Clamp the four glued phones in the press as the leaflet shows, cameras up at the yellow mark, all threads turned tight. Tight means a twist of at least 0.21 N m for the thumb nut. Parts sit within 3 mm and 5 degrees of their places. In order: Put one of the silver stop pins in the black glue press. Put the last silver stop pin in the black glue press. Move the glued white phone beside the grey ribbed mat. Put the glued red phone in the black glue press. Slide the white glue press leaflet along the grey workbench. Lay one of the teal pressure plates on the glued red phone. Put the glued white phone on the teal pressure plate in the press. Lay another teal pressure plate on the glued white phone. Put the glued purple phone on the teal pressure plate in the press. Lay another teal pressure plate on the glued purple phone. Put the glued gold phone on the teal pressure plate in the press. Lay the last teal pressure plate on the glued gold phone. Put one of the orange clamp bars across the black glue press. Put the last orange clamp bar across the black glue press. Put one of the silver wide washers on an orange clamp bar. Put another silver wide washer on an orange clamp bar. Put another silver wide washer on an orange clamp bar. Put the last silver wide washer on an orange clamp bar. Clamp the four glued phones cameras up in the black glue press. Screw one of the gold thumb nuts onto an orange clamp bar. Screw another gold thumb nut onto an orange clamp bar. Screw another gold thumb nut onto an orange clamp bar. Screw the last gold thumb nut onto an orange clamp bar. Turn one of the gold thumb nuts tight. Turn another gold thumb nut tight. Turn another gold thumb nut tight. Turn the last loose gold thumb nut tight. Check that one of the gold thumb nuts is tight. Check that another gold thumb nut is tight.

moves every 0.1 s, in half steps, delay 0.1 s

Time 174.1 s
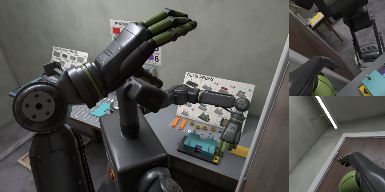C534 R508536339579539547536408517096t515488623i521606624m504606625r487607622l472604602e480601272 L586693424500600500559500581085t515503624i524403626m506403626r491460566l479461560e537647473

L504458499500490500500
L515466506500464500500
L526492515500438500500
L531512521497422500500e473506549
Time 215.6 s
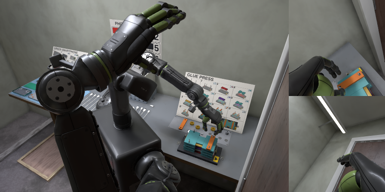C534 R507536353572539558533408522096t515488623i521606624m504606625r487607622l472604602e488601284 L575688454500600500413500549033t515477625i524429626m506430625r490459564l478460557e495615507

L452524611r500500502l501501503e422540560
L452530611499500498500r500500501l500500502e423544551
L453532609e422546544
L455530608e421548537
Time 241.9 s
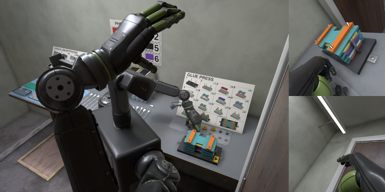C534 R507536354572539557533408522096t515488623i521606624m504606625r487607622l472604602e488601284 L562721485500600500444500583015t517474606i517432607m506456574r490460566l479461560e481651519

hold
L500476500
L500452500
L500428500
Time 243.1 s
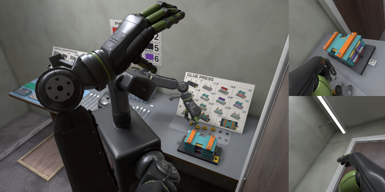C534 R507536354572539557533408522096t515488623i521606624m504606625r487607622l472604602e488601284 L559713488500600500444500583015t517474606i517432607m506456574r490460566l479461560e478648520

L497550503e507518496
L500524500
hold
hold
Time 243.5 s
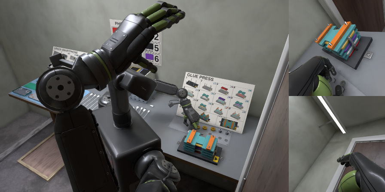C534 R507536354572539557533408522096t515488623i521606624m504606625r487607622l472604602e488601284 L559720489500600500444500583015t517474606i517432607m506456574r490460566l479461560e478651520

hold
L500516500
L500530500
L500530497
L503522495
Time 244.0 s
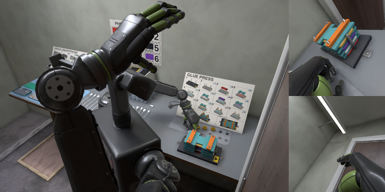C534 R507536354572539557533408522096t515488623i521606624m504606625r487607622l472604602e488601284 L559725489500600500444500583015t517474606i517432607m506456574r490460566l479461560e479653519

L506512492
L508502491
L508498488
L508496488
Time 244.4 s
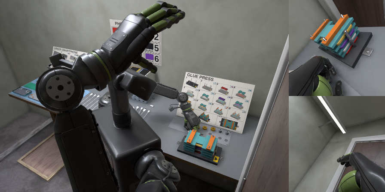C534 R507536354572539557533408522096t515488623i521606624m504606625r487607622l472604602e488601284 L560727487500600500444500583015t517474606i517432607m506456574r490460566l479461560e481654519

L507490489
L505480493
L502472496
L500470500
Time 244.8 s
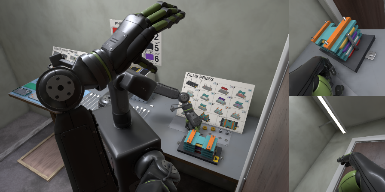C534 R507536354572539557533408522096t515488623i521606624m504606625r487607622l472604602e488601284 L562724485500600500444500583015t517474606i517432607m506456574r490460566l479461560e481653519

L500480500
hold
hold
hold
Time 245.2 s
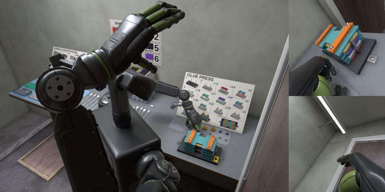C534 R507536354572539557533408522096t515488623i521606624m504606625r487607622l472604602e488601284 L562721485500600500444500583015t517474606i517432607m506456574r490460566l479461560e481652519

L497500503500492500500e493490504
L495502507500480500500
L494504508499472498500
L491506508499470498500
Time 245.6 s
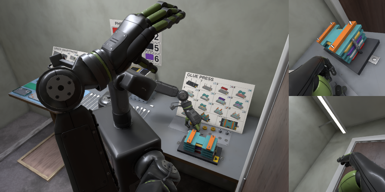C534 R507536354572539557533408522096t515488623i521606624m504606625r487607622l472604602e488601284 L561722486500600500434500575015t517474606i517432607m506456574r490460566l479461560e478650520

L491504508500468500500
L492504509500468500500
L494506508500468500500
L494508508500470500500e493476504
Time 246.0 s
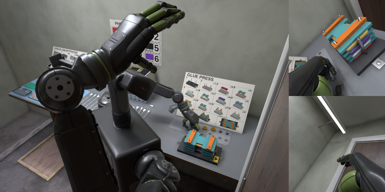C534 R507536354572539557533408522096t515488623i521606624m504606625r487607622l472604602e488601284 L559723488500600500418500557015t517474606i517432607m506456574r490460566l479461560e474648522

L497514505500480500500e498484501
L498520501500490500500e500500500
L499522498
L500518500
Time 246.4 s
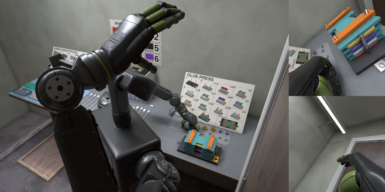C534 R507536354572539557533408522096t515488623i521606624m504606625r487607622l472604602e488601284 L559727488500600499413500549015t517474606i517432607m506456574r490460566l479461560e474646522

L501512502
L503504500
L506498498
L507498496
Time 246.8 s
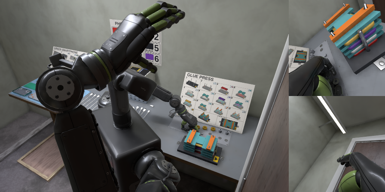C534 R507536354572539557533408522096t515488623i521606624m504606625r487607622l472604602e488601284 L559729488500600500413500549015t517474606i517432607m506456574r490460566l479461560e475647521

L509498495
L509498495
L507498496
L506500498
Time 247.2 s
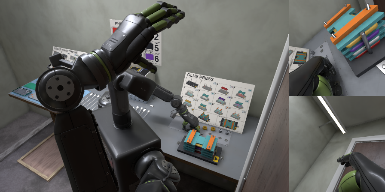C534 R507536354572539557533408522096t515488623i521606624m504606625r487607622l472604602e488601284 L561728487500600500413500549015t517474606i517432607m506456574r490460566l479461560e477647521

hold
hold
L496498501
L493498504
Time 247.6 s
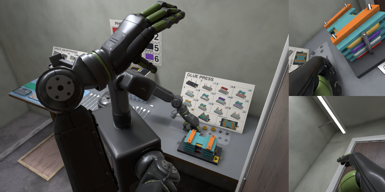C534 R507536354572539557533408522096t515488623i521606624m504606625r487607622l472604602e488601284 L561729487500600500413500549015t517474606i517432607m506456574r490460566l479461560e477648521

L495492504
L498482501
L500474500
L500470500
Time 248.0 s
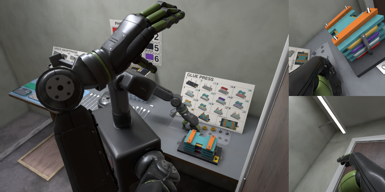C534 R507536354572539557533408522096t515488623i521606624m504606625r487607622l472604602e488601284 L560725488500600500413500549015t517474606i517432607m506456574r490460566l479461560e475646521

L500474500
L500478500
hold
hold
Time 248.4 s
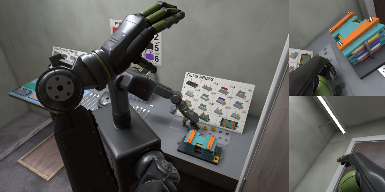C534 R507536354572539557533408522096t515488623i521606624m504606625r487607622l472604602e488601284 L560721488500600500413500549015t517474606i517432607m506456574r490460566l479461560e474644522

hold
L500476500500494500500
L500456500500486500500e491466502
L498464501500470500500e493466501
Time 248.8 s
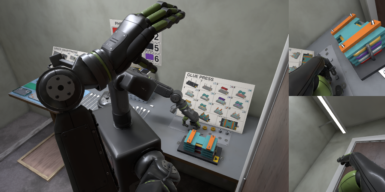C534 R507536354572540557533408522096t515488623i521606624m504606625r487607622l472604602e488601284 L560716488500600500411501545015t517474606i517432607m506456574r490460566l479461560e473641522

L498486501501454502500e485496504
Re500500500 L497496500500444503500e484532506
L498498501500434500500e486554502
L498508504500426500500e500560497
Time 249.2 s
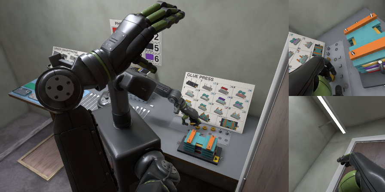C534 R507536354572539557533408522096t515488623i521606624m504606625r487607622l472604602e488601284 L559715488499600500400499507015t517474606i517432607m506456574r490460566l479461560e471646523

L499508506500422497500
L500510503500424497500
L501518502500444500500
L502530499500466500500
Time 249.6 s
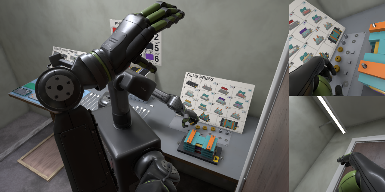C534 R507536354572539557533408522096t515488623i521606624m504606625r487607622l472604602e488601284 L559717489500600500410500456015t517474606i517432607m506456574r490460566l479461560e475654521

L500526500500484500500
L500512500
L500502500501500502500
hold
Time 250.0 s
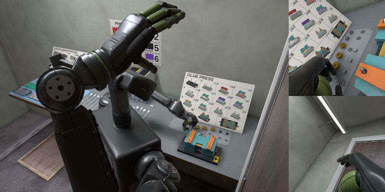C534 R507536354572539557533408522096t515488623i521606624m504606625r487607622l472604602e488601284 L559721489500600500413500450015t517474606i517432607m506456574r490460566l479461560e476656520

L500500500
L501512502
L504526502
L504532502
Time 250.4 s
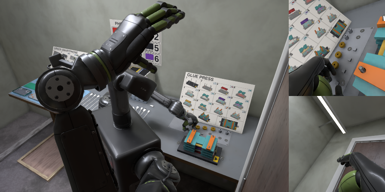C534 R507536354572539557533408522096t515488623i521606624m504606625r487607622l472604602e488601284 L559724489500600500413500450015t517474606i517432607m506456574r490460566l479461560e477657519

L501530502
L500520500
hold
L500500500
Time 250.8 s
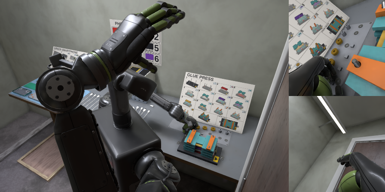C534 R507536354572539557533408522096t515488623i521606624m504606625r487607622l472604602e488601284 L560728489500600500413500450015t517474606i517432607m506456574r490460566l479461560e477660519

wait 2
L500502500
L500508500
L500510500
L501506502
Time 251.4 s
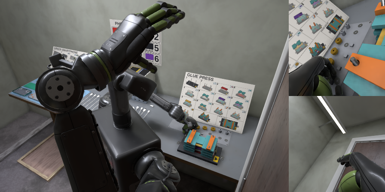C534 R507536354572539557533408522096t515488623i521606624m504606625r487607622l472604602e488601284 L560729489500600500413500450015t517474606i517432607m506456574r490460566l479461560e477661519

L500498500
Li499499501
L501500502
L501500502i500500501
hold
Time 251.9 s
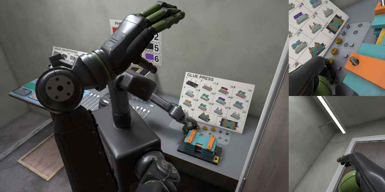C534 R507536354572539557533408522096t515488623i521606624m504606625r487607622l472604602e488601284 L560729489500600500413500450014t517474606i517433607m506457574r490460566l479461560e477661519

Li500499501
Lt500495500i500504500
Li500505500
hold
Li501505500
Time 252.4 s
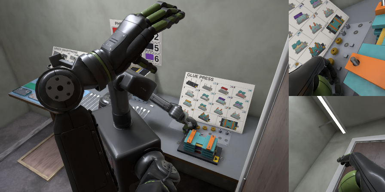C534 R507536354572539557533408522096t515488623i521606624m504606625r487607622l472604602e488601284 L560729489500600500413500450008t517470606i518436607m506457574r490460566l479461560e477660519

Li501505500
Lt500499500
Lt500497500i500505500
Lt500496500i500504500
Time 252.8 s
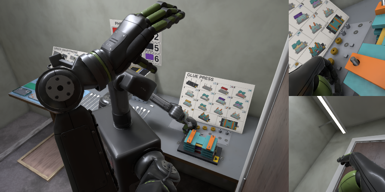C534 R507536354572539557533408522096t515488623i521606624m504606625r487607622l472604602e488601284 L560729489500600500413500450005t517468606i518441608m506457574r490460566l479461560e477660519

Lt501500500i499500500
Lt501498499i500502499m500500499r500500498l500500498
Lm500500497r500500497
Li500503499l501500497
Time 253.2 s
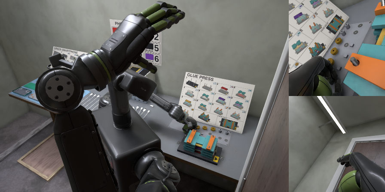C534 R507536354572539557533408522096t515488623i521606624m504606625r487607622l472604602e488601284 L560729489500600500413500450004t517468607i518441608m506457573r490460565l478461558e477660519

L500502500t500498499m500500497r500500497
Lm500500497l501499498
Lr500499498
L501496502
L500478500
L501456502
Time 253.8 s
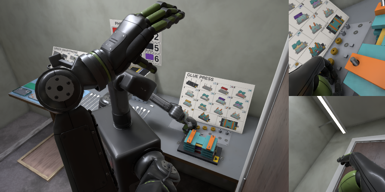C534 R507536354572539557533408522096t515488623i521606624m504606625r487607622l472604602e488601284 L560729489500600500413500450004t517468607i518441608m506456569r490459562l479460556e477660519

L501430502
L500412500
L498404501e498450507
L499404496
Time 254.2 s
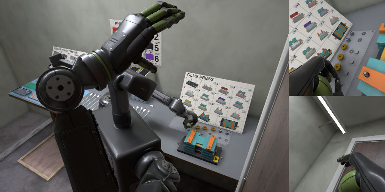C534 R507536354572539557533408522096t515488623i521606624m504606625r487607622l472604602e488601284 L560713489500600500413500450004t517468607i518441608m506457569r490459562l479460556e476652521

L494412471
L487428443
L481450412
L476472390e566486473
